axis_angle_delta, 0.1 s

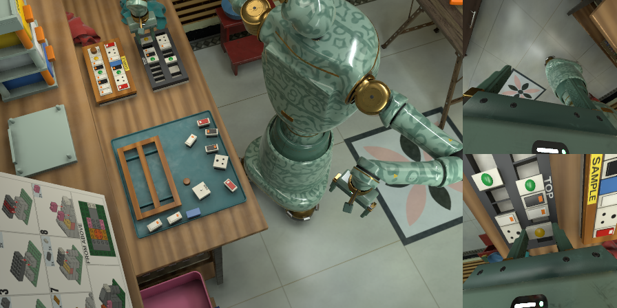R 275 -679 851, 0 -1 -100, 91 -42 0, 48. L 329 378 987, 0 0 -100, 0 -100 0, 110. Base. Camera 929 444 2214, -34 -32 -89, -70 72 1

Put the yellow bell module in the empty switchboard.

right position: 0.1 0.1 -0.5; rotation: -0.98 0.08 0.20 0.2; gripper: 3.7
left position: 0.0 0.0 0.0
base: 0.0 0.0 0.0
